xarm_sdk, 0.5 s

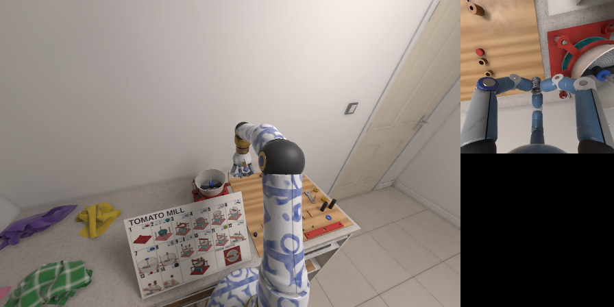R 564 -98 1082, 1 0 -100, 64 77 1, 13, tips 0 -16 131, 12 7 130, -12 7 130. Base. Camera 24 125 1621, 78 -24 -57, -30 -96 0
arm.set_servo_cartesian([563.9, -98.5, 1082.2, 179.5, 0.2, 140.0])
arm.set_gripper_position(80)
arm.move_thumb(0.0, -16.1, 130.6)
arm.move_index(12.4, 6.6, 130.1)
arm.move_middle(-11.8, 7.1, 130.1)
base.move(0.0, 0.0, 0.0)

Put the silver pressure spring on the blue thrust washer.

arm.set_servo_cartesian([592.9, 23.4, 1120.7, 179.6, -0.7, 139.9])
arm.set_gripper_position(0)
arm.move_thumb(0.0, -6.6, 124.0)
arm.move_index(-1.1, -0.4, 119.6)
arm.move_middle(1.2, -0.9, 119.1)
